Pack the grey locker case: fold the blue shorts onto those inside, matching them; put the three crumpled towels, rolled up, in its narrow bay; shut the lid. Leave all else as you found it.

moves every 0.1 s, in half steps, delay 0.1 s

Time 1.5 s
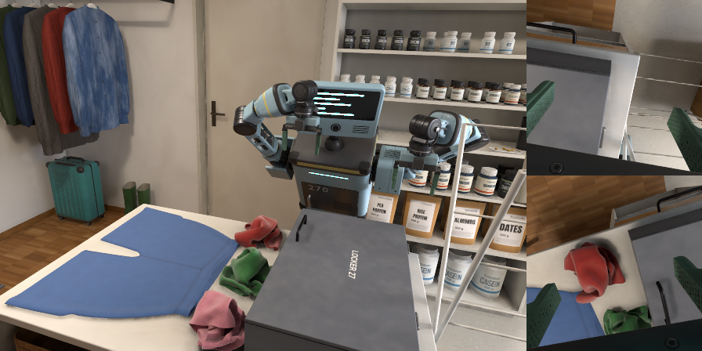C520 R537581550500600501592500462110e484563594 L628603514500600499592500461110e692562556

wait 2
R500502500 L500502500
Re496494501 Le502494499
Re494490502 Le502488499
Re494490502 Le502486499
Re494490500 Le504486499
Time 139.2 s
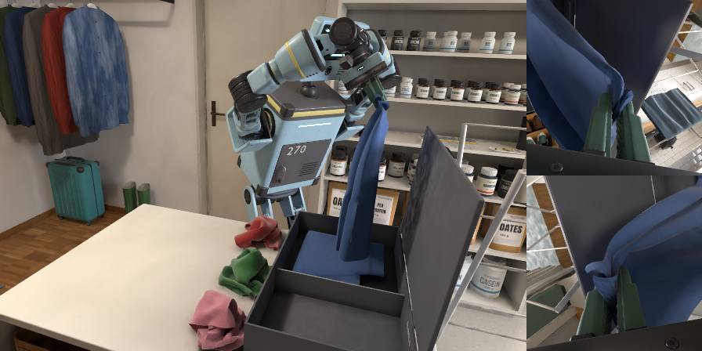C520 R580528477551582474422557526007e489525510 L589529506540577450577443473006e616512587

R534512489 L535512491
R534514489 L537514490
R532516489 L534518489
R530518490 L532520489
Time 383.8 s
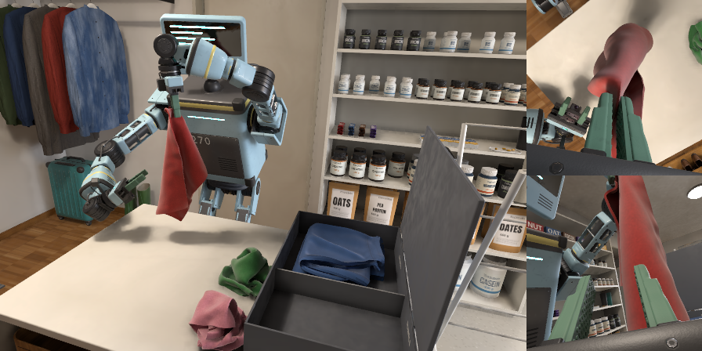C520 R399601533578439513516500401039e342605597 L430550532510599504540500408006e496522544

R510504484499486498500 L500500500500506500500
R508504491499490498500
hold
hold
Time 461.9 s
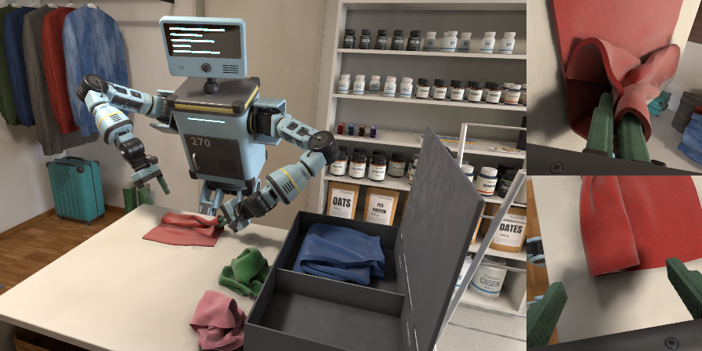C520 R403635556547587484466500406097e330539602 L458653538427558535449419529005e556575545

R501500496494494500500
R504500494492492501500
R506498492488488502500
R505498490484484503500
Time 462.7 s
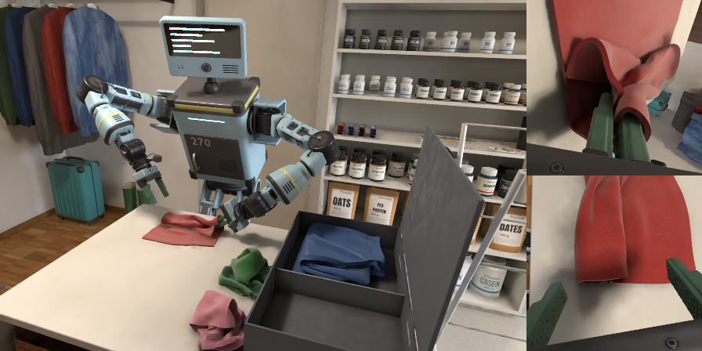C520 R405635553549584478485483403097e330540602 L458653539427558535449419529005e556575545

R515492482468466504500
R517488480464464506500e497508499 L500500500
R519488481460460507500e499514496
R522488482458458507500e497512497
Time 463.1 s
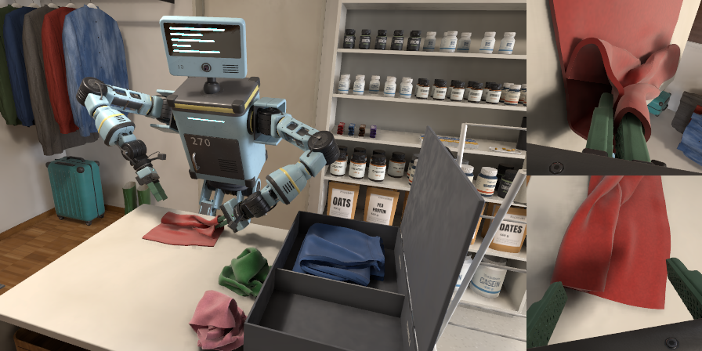C520 R408633549553580471511459409097e329542601 L458653538427558535449419529005e555575545

R525484481456456506500e497512497
R528482482452452507500
R529480486448450509500
R530478490446450509500
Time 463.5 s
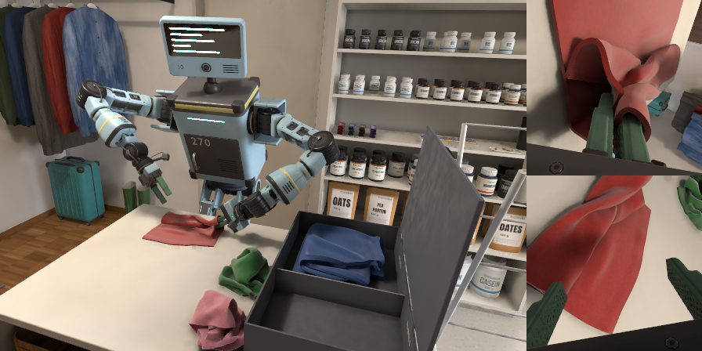C520 R414630545560572464542434437097e329545600 L458653539427558535449419529005e555575545

R531478492444448510500
R534476495440446511500
R534476501439446512500
R534476508437444512500
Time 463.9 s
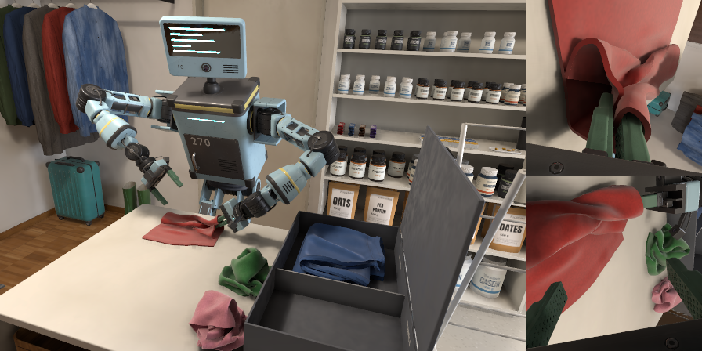C520 R421625543569561462563423490097e328549600 L458653538427558535449419529005e555575545

R533478512435444513500
R534478514432444512500
R532482519430444512500
R529484524428444513500
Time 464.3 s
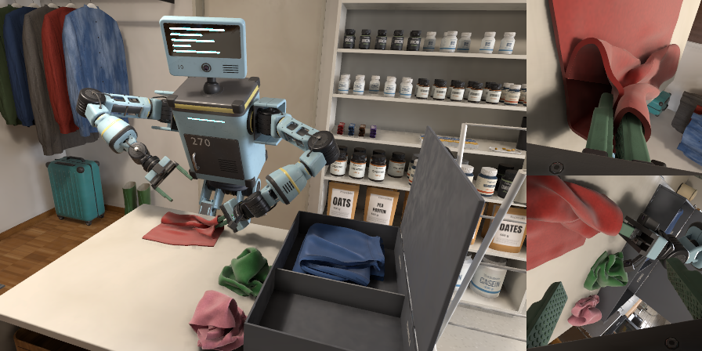C520 R429620546580550466560441554097e328552599 L458653538427558535449419529005e555575545

R526488529428444513500e497520499
R522492529428444513500e497520499
R518498530427444514500e497522499
R514502531427446514500e499520498
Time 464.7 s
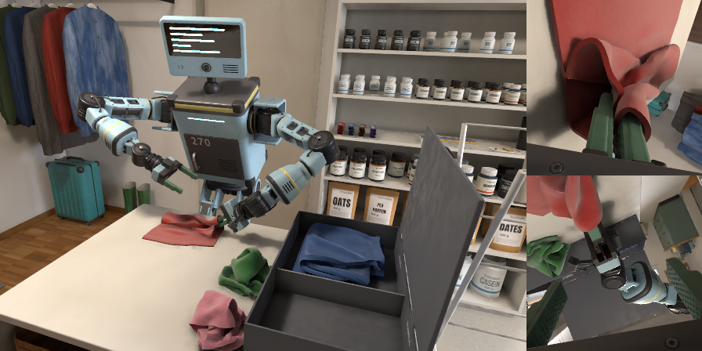C520 R435617552587543477530488595097e327557599 L458653538427558535449419529005e555575545

R513506532427446514500e499520498
R508510531425446514500e496520501
R502516527427448515500e498520501
R499520523429448515500e496520501
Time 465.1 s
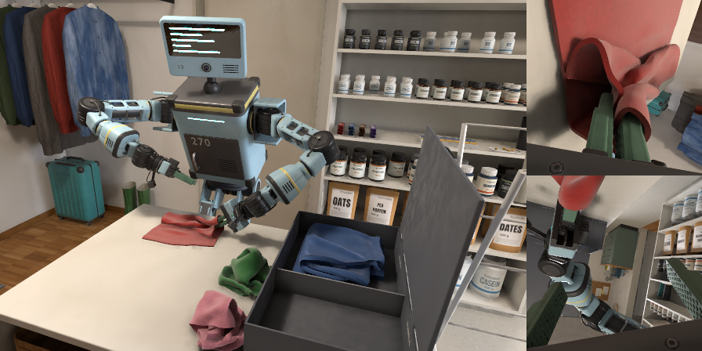C520 R437618559590543491488544589097e327561599 L458653538427558535449419529005e555575545

R496524520431450514500e496518501
R493526517431450514500e498518501
R489526512434452516500e500516500
R486530509436454517500e500514500
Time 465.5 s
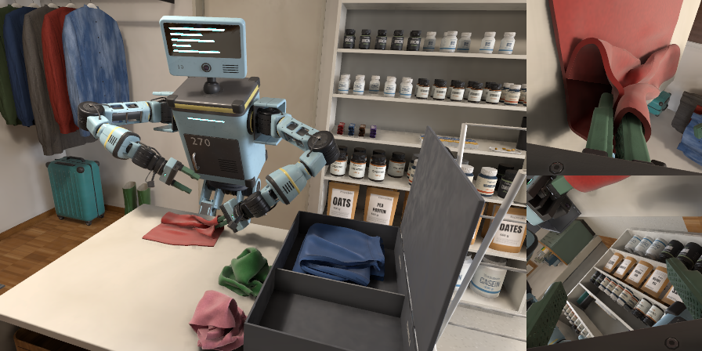C520 R437623563586551500454577543097e327565599 L458653538427558535449419529005e555575545

R484530503438454516500e497518503
R483530499440456516500e499516503
R481530494444460516500e502512499
R482528491447462517500e500514500
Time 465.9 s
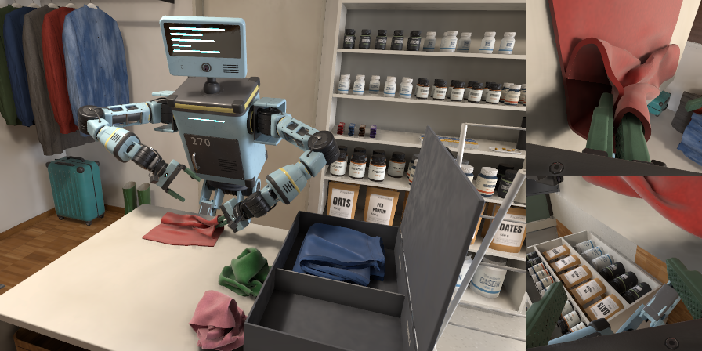C520 R433630564579562502439578486097e326569599 L458653538427558535449419529005e555575545

R481526487451462518500e500516500
R480524485453464517500e501512502
R482522483455468517500e501510502
R481520481459472516500e499510503
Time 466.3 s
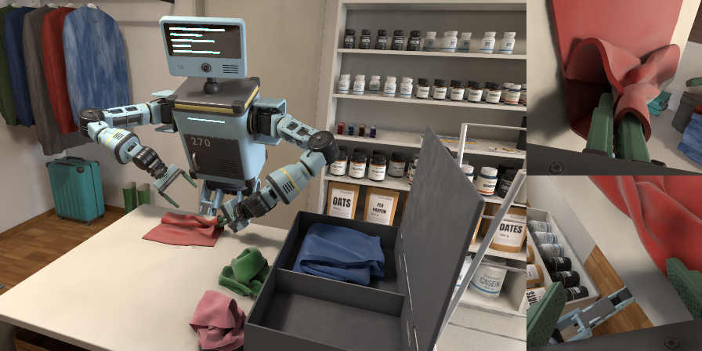C520 R429635561570572498441556441097e326572599 L458653539427558535449419529005e555575545

R481518481463474516500e497512503
R483514480467476515500e502508499
R484514482471478514500e499508503
R486510482475480513500e502506499
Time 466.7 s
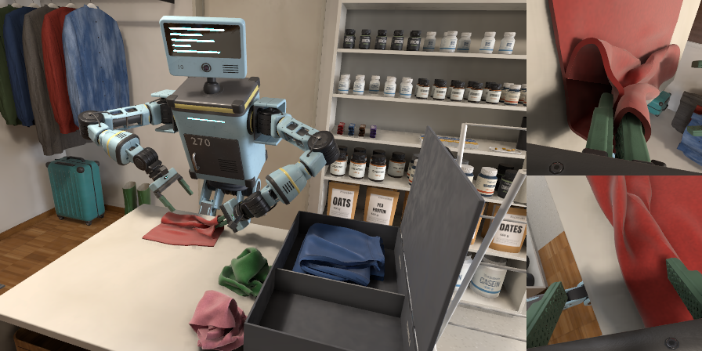C520 R425639557562578490451528418097e326574600 L458653538427558535449419529005e555575545

R486508483477484514500e500506500
R489506485480486511500e500506500
R492506488484488509500e499508503
R492504490488492508500e501504502
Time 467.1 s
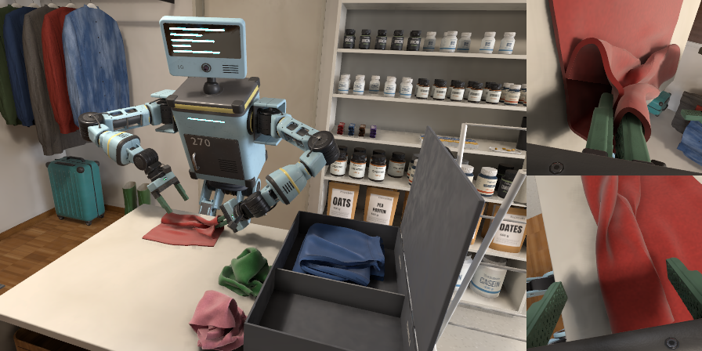C520 R422641554557581484461509408097e326576600 L458653539427558535449419529005e555575545

R495502491491494505500
R496502495494496502500
hold
hold
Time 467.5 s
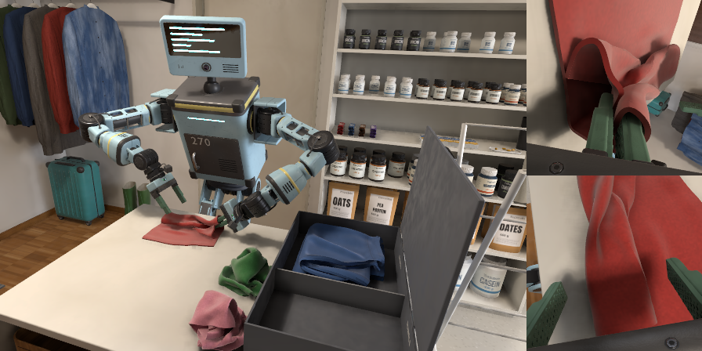C520 R421642552554582481466500406097e326576600 L458653538427558535449419529005e555575545

R500502500
R500516500
R500532500
R500544500
